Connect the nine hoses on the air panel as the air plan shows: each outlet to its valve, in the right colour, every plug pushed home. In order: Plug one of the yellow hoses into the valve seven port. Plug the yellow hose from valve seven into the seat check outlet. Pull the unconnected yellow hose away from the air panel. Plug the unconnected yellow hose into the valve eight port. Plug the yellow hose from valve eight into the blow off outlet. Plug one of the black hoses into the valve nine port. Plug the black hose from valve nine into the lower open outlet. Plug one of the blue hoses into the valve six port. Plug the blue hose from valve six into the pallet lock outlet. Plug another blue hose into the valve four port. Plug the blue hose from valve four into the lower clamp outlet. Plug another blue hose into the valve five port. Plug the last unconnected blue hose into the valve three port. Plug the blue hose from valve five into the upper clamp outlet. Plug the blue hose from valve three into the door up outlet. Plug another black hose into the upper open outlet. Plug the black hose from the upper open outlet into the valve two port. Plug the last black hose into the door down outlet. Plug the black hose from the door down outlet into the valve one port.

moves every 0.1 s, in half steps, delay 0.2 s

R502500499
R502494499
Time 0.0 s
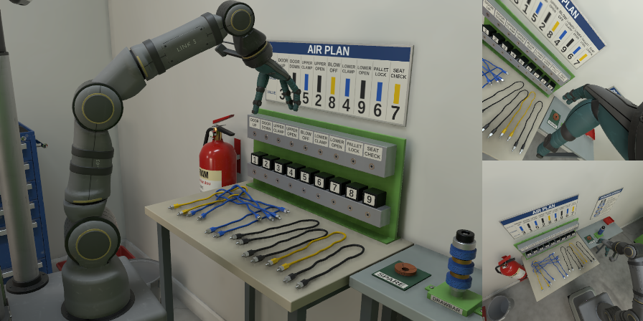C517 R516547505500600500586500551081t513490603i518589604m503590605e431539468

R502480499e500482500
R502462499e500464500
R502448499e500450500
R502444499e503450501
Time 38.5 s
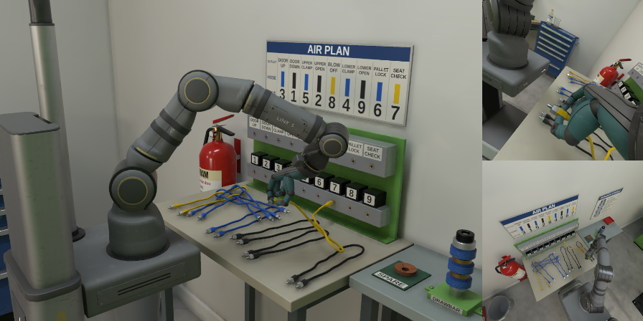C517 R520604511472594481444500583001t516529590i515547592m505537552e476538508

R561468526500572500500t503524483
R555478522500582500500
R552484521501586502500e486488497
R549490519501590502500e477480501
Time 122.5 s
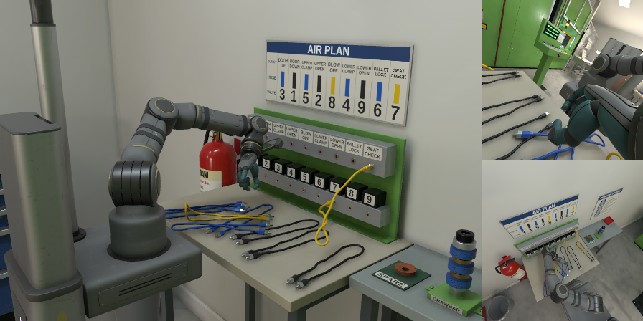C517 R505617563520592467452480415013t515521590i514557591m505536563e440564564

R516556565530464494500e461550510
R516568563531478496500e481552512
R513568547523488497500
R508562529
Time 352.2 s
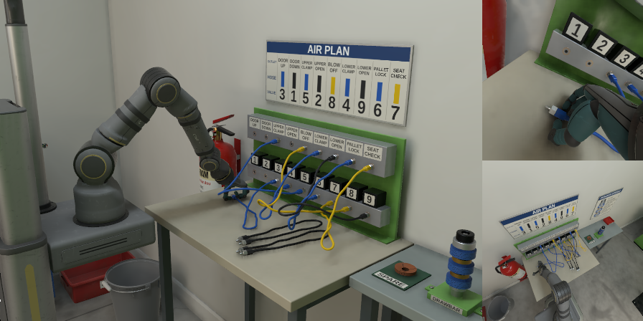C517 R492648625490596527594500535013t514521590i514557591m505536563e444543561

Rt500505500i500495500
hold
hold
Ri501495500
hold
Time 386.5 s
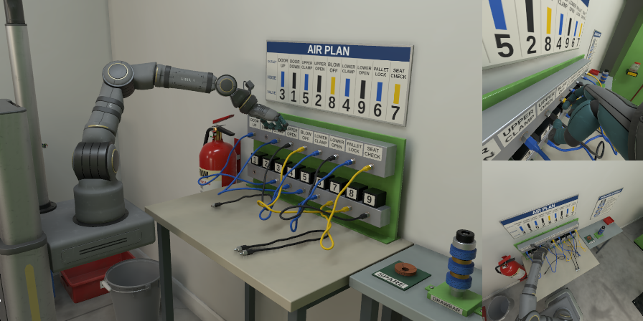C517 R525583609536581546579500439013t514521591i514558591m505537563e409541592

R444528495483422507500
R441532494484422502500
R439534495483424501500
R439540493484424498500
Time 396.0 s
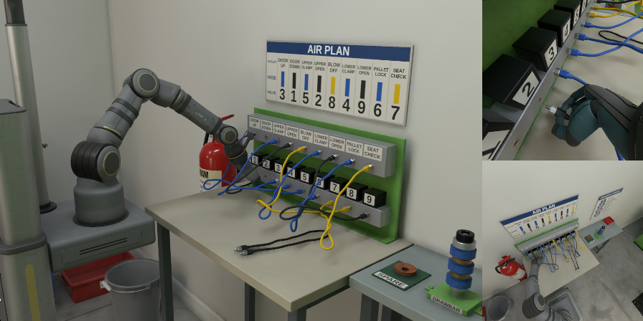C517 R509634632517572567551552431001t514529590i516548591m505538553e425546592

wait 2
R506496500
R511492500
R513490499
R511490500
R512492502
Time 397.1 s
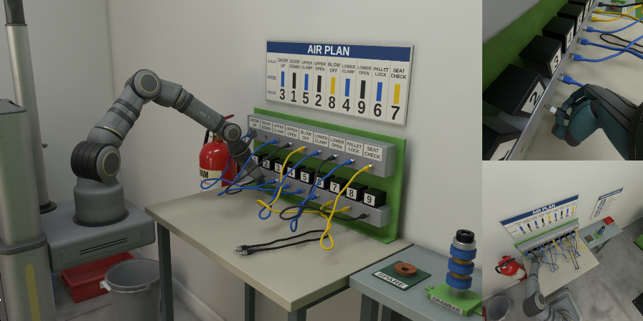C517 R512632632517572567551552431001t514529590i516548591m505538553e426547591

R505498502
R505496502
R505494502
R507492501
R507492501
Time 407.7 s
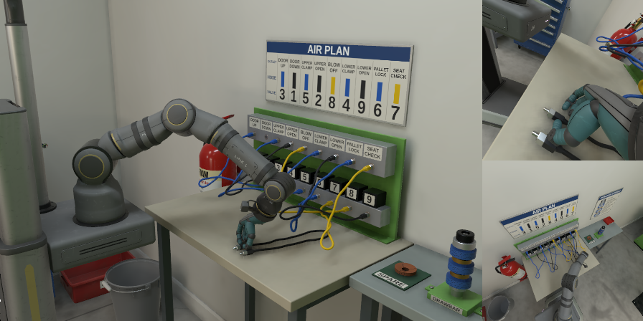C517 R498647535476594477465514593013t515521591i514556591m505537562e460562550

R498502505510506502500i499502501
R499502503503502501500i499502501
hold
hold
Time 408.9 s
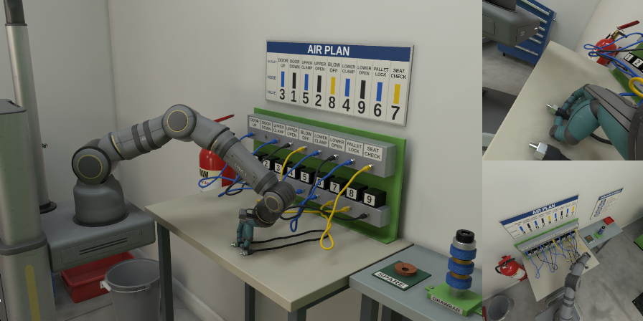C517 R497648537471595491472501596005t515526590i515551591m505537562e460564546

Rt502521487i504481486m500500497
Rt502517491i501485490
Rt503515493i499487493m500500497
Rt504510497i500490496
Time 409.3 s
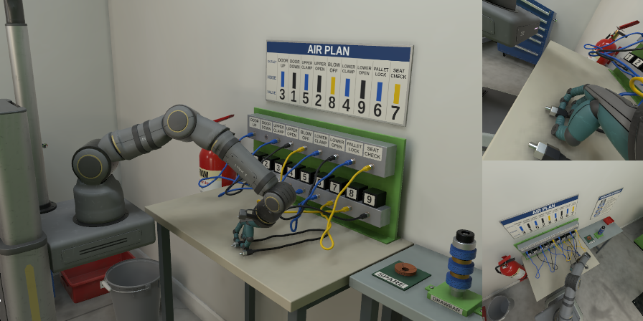C517 R497648537471595491472500596001t513529588i519548590m505537560e461564546

Ri501491496m500500497
Rt503511494i502489494
Rt503514492i503487492m500500497
Rt502510495i502490495
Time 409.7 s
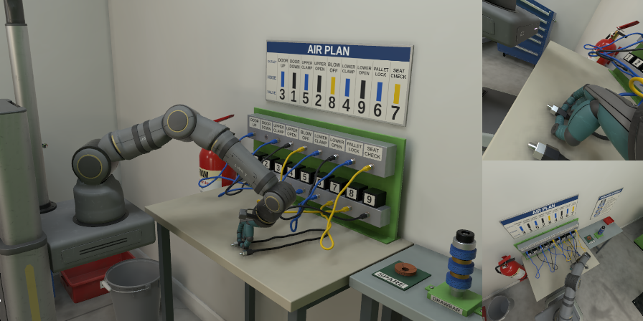C517 R497648537471595491472500596001t515528590i515548591m505537557e461564546

Rm500500498
Rm500501498
R499502503i499490494
hold
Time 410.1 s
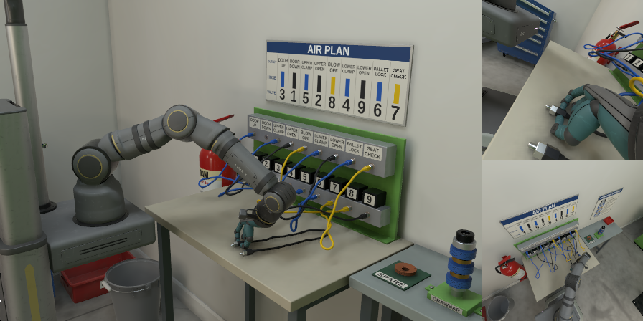C517 R497648537471595491472500596001t515529589i519548591m505537554e461564546

Rt502512494i500489493
Rt502514492i502487492
Rt503517491i504485491
Rt503519489i504483489
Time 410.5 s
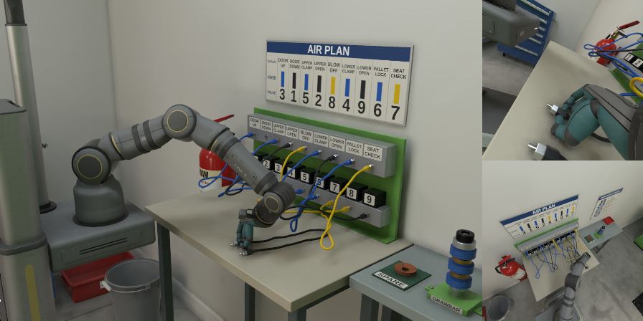C517 R497648538471595491472500596002t515528589i515548590m505538553e460564546

Rt503521487i504481487
Rt504523485i505480485
R500498500
R500494500
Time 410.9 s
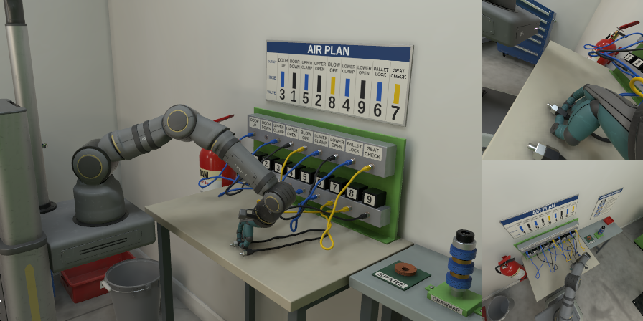C517 R497648538471595491472500596001t516529589i516548590m505538553e460564546

R500488500t503521487i505481487
R500480500t502517490i504484490m500501499
R498478505500496500500t501513493i503487493m500501498
R494480516500486500500t501509495i502491495
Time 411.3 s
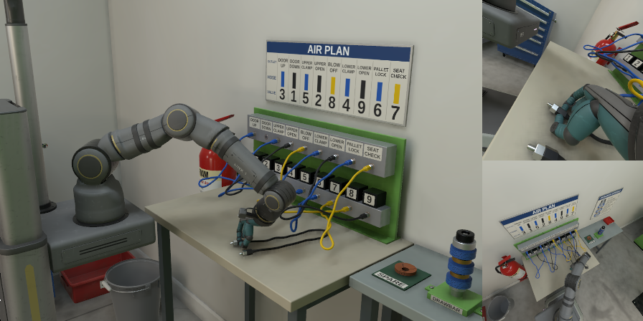C517 R497647538471595491472500596001t516529589i515548591m505538553e460564546

R487484531499474498500m500499500
R478486546498460496500t501510495
R469492561500452494500
R460500569500450494500e476466558
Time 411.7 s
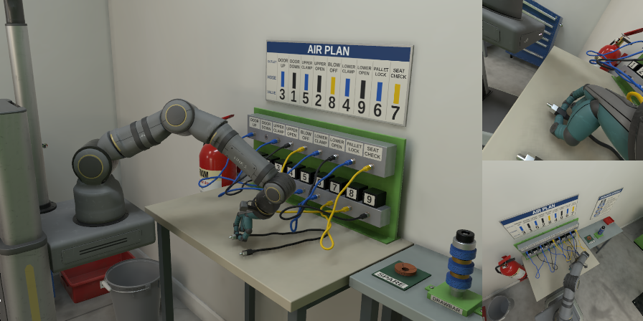C517 R496643541472595488462501593002t516528589i516548591m505538551e459561548

R448504574501460493500t501512494i501489493m500500501e469462554
R437504576504474494500t501511495i501490494e460454545
R427502578508488494500t501512494i501489493e454448530
R418502580510500494500t501514493i501487492e448444522
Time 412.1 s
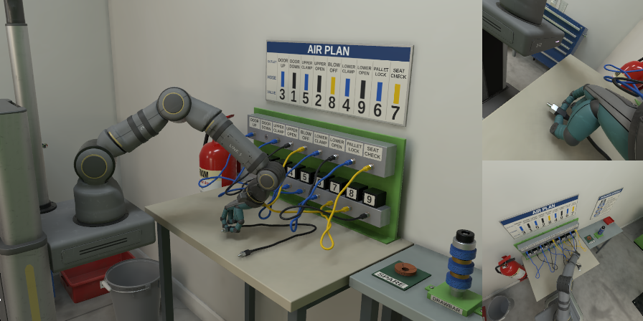C517 R488643553481596481438503578002t516528589i517548591m505538552e455554557

R415502581512508493500t502517491i501485490
R414500579512512493500t503519489i503483488
R418496578508516494500t503521487i504481486
R424490577505524496500t503523485i505479484
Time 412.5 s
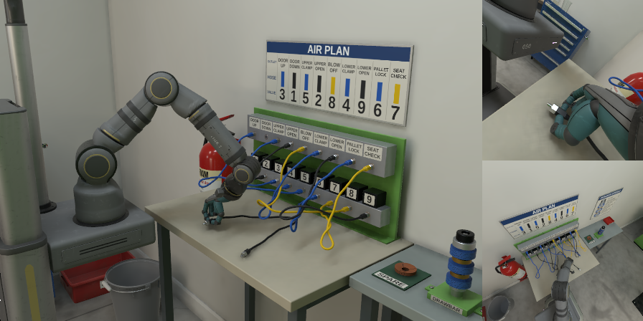C517 R474644568486598487438501578001t516529589i516548591m505538552e446544562

R438480574500532500500
R454468567496540502500t502522485
R470450558494546502500
R483432548494548502500
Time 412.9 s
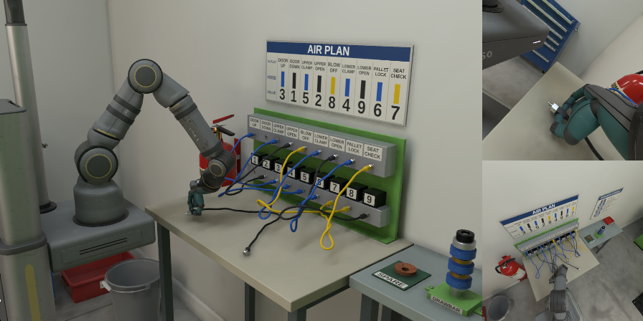C517 R461642582487599491451501587001t517529589i515548590m505538552e435536562

R494416537494546500500
R501404528496542500500
R505398522497540499500
R509396520497540499500
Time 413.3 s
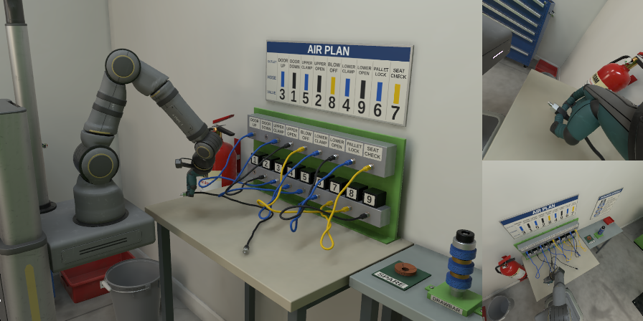C517 R458629591484598492479505598001t517530589i515548591m505538552e421529559

R514396522499542503500
R520400526500542506500
R526404530502544510500
R531408533504546514500
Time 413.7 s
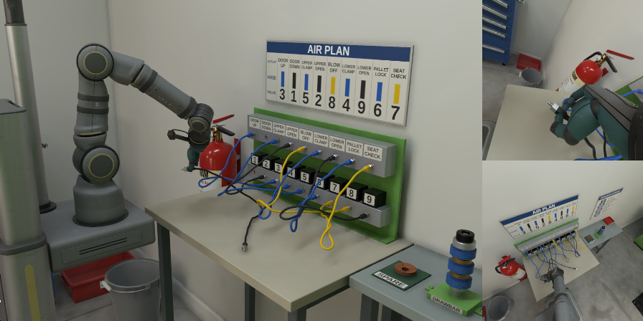C517 R459610595482598495504506600001t517530589i515548591m505538552e406525550

R532410534507546517500
R534412535508546518500
R537416537510548518500
R537420537511548517500
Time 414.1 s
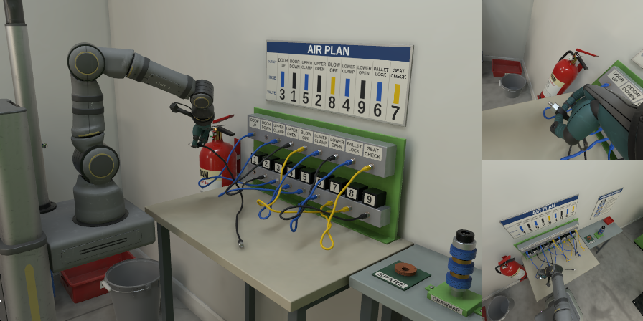C517 R464593601474596503532505595001t517530589i515548591m505538552e401525548

R540432533512552514500
R542448528513556510500
R546468522509564505500t501519487i504481486
R549486519507568501500t502522485i505479484
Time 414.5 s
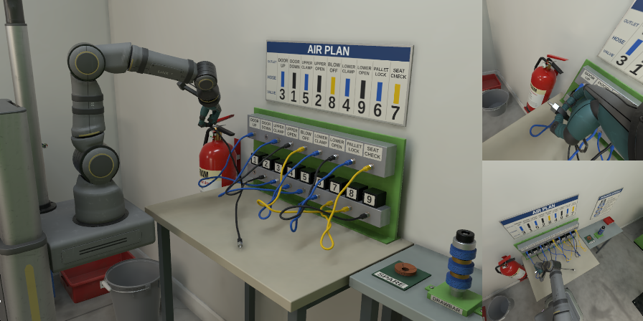C517 R471579608467593519559504581001t517530589i515548591m505538552e401525548

R552500515504574498500
R553510512503576497500
R555514512500576496500
R554516510500576496500
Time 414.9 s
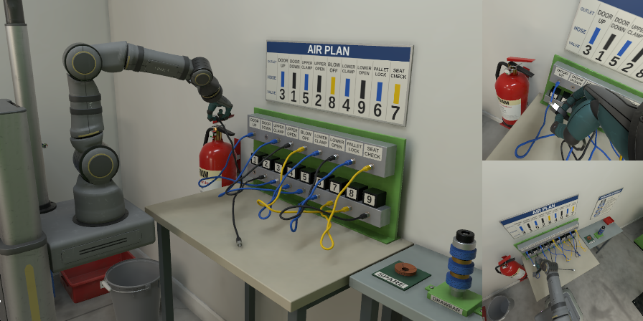C517 R480577612478591535588503548001t517530589i516548591m505538552e398525548

R555516512500578496500
R556516514500578496500
R554516516498576496500
R553520517498574496500
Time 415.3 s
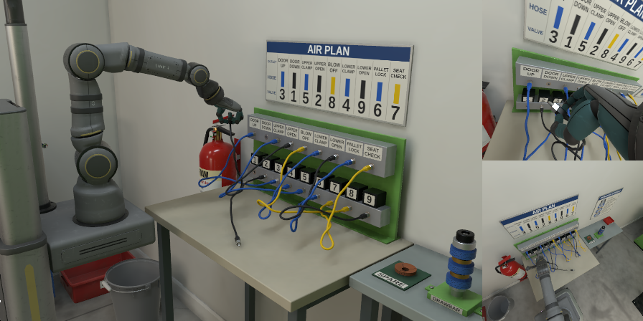C517 R490580614498591541600501502001t517530589i516548591m505538552e399525550

R550526520496572495500
R547538528497570497500
R541550537496566500500
R536562544496562502500
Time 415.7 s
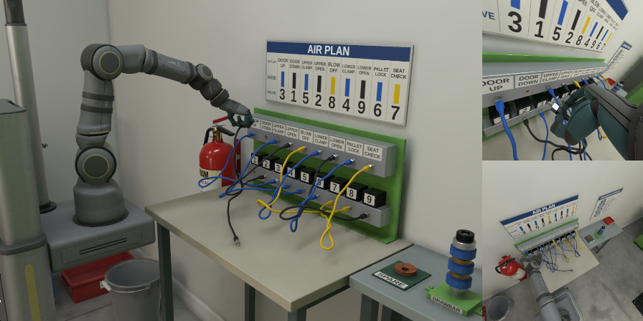C517 R499584617517592536591500458001t517530589i516548591m505538552e409526556

R529564544494554502500
R523558540497544503500
R520542533497530503500
R524526527498516501500
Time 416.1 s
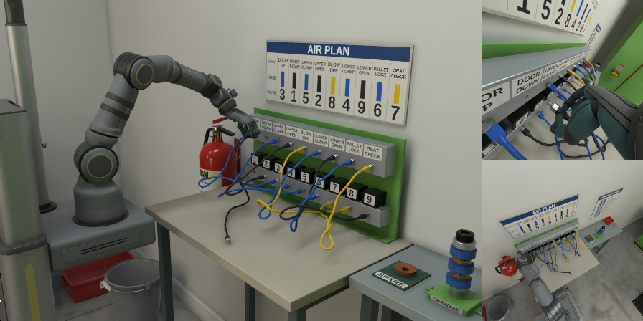C517 R506594625527593525569500428001t517530589i516548591m505538552e426533567

R521512519
R515504509
Rt501520487i505480485
R502498499t501516490i504483488m500501499
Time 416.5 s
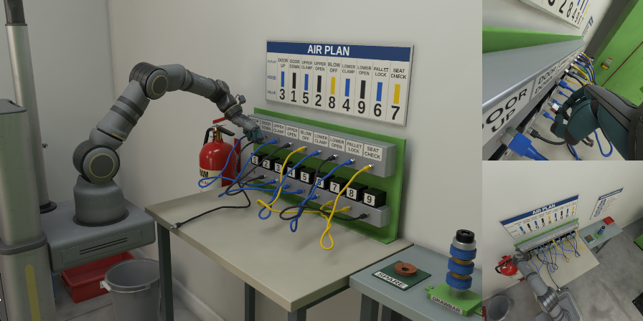C517 R510599629528594521561500421001t517530589i516548591m505538552e434540575

Rt500512493i503487492m500501498
Rt500509495i502490494m500501499
hold
Rm500499501
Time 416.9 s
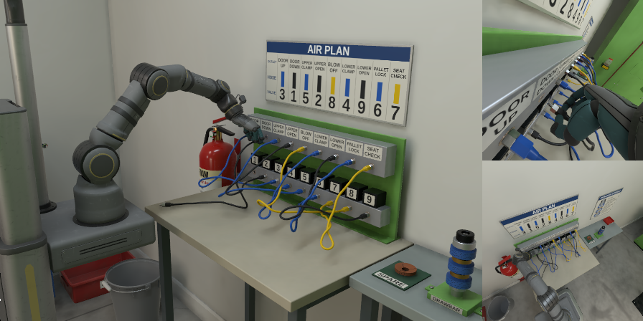C517 R510599629528593522561500421002t516529590i515548591m505539551e434541576

hold
R501498497
hold
hold
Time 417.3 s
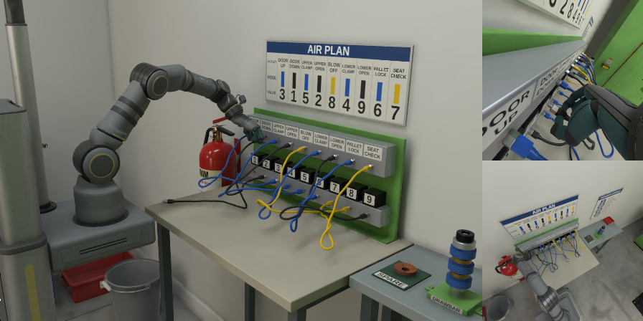C517 R510599629528593522561500421002t515528590i516548590m505538552e434541576

R502500499
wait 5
R504498500
R508496503
R512496504
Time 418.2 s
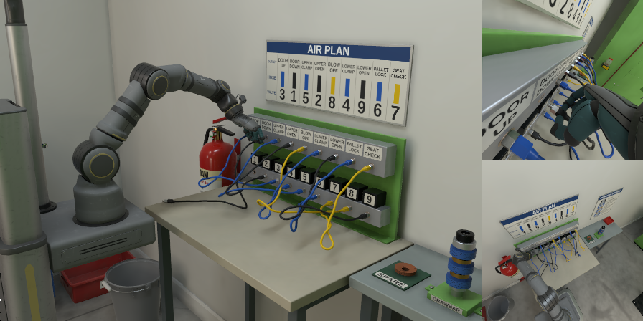C517 R510599629528593522561500421002t515528590i516548590m505538552e434541576

R512498504
R510498504
R508498503
R506498504
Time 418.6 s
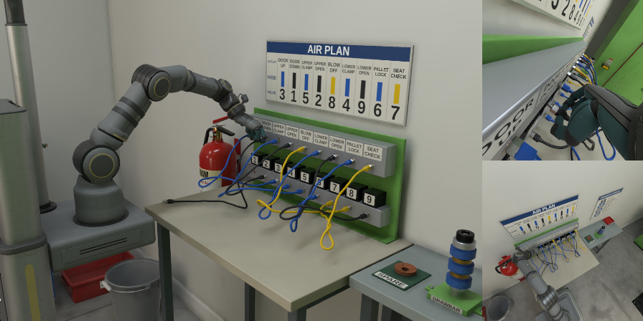C517 R512598630528593522561500421002t515528590i516548590m505538552e435542576

R506498504
R506500504
R505500502502500499500
R503496503503500497500
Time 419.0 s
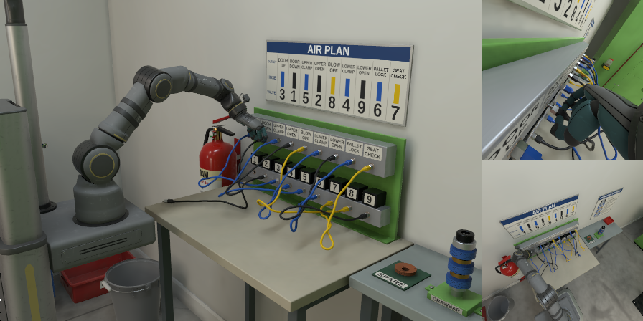C517 R513598631528593522561500421002t515528590i516548590m505538552e436543577

R501492502505500496500t503512494i502490494m500500501
R501494502505500496500t503515492i502487492
Rt503517491i503485491
R503498501t503519489i504484489
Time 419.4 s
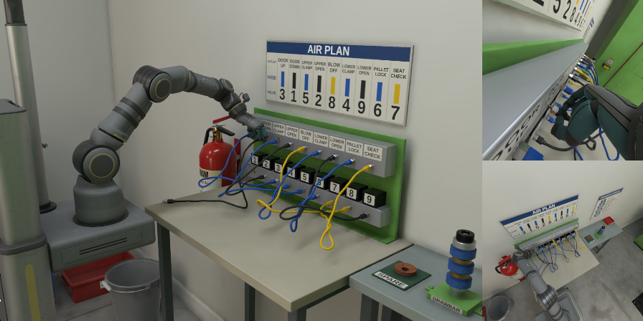C517 R514598631530592523561500421002t515528590i516548590m505538552e436543577

Rt504521486i504481486
Rt505523485i505480484
hold
Rt504522485
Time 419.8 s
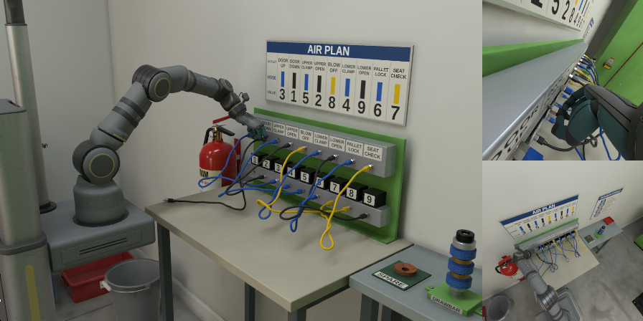C517 R514597631531592524561500421001t515529589i516548590m505538553e436542577

hold
hold
hold
hold
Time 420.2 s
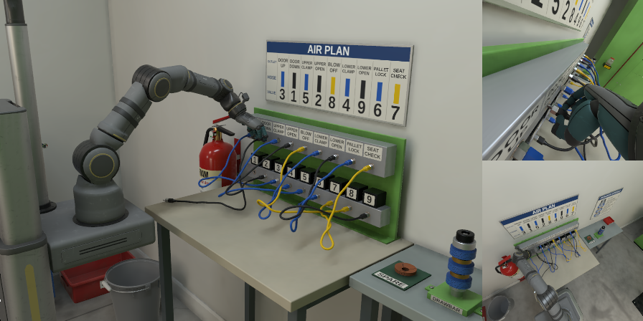C517 R514598631531592524561500421001t514529589i516548590m505538553e436542577

hold
hold
hold
hold
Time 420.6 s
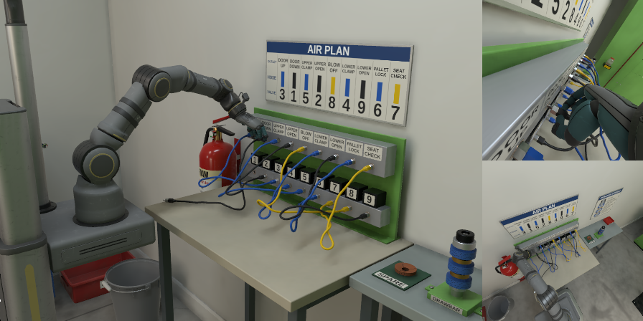C517 R514598631531592524561500421001t514530589i515548590m505538553e436542577

hold
R503498501505504491500
R502498504513508484500
R503496507518512475500
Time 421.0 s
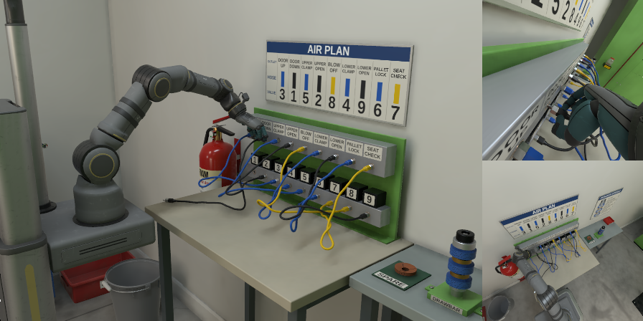C517 R514598631531592524561500421001t514530589i515548590m505538553e436542577

R506494508519516473500
R509494511519516473500
R511494515516516476500
R511494515511510485500
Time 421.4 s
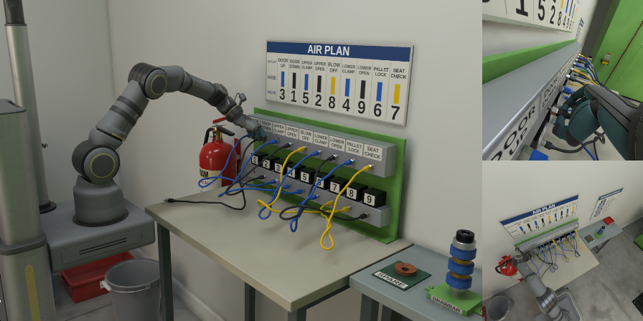C517 R514597632546584530555500416001t513530589i515548591m505538553e433541577

hold
hold
hold
hold
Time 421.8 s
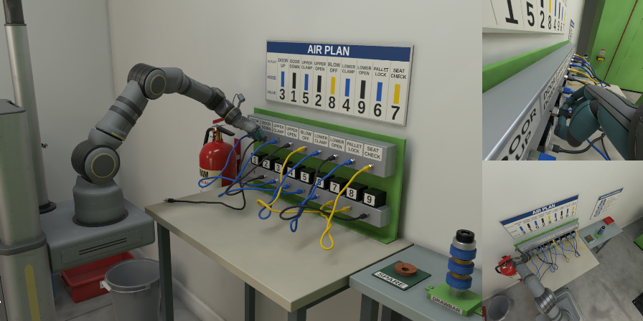C517 R515597633555578531549500413000t511530589i515549591m505538553e432541579

hold
R506490510501502497500
R506488510502506495500
R507488512504508494500
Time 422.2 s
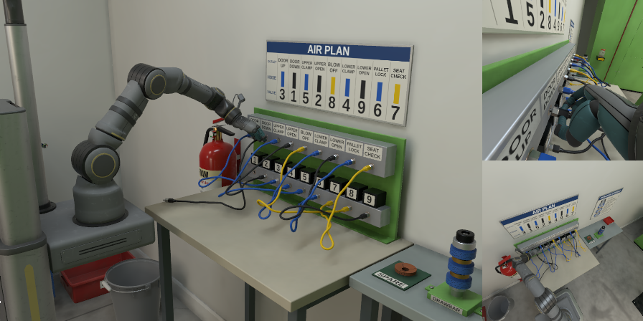C517 R515597633555578531549500413000t511530589i515549591m505538553e432541579

R508488514503510492500
R511490515503510492500t508523484i506476481
R511490517502510495500
R511490515503506497500
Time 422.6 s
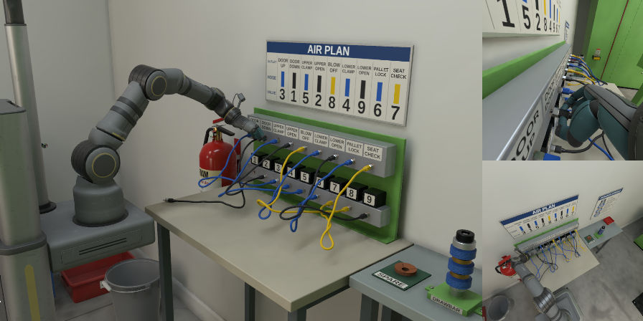C517 R515597633559576528544500410000t509531589i515549592m505538552e433542580

hold
R504492509501500497500
hold
hold
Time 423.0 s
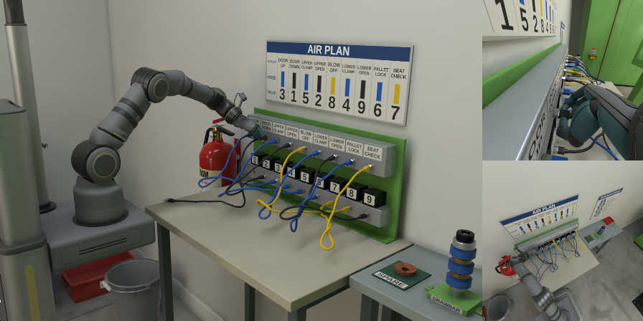C517 R516596634561575527540500408000t508531589i515549592m505538553e433544582

R506492510501502497500
R507492512503504497500
R508492514502506495500
R509492516
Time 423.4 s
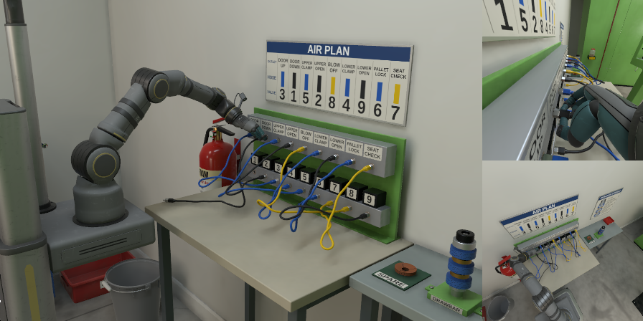C517 R516596634562574526539500408000t508531589i515549592m505538553e433544583

R509492516503502497500
hold
hold
R505496507500500500500t509518489i505480486
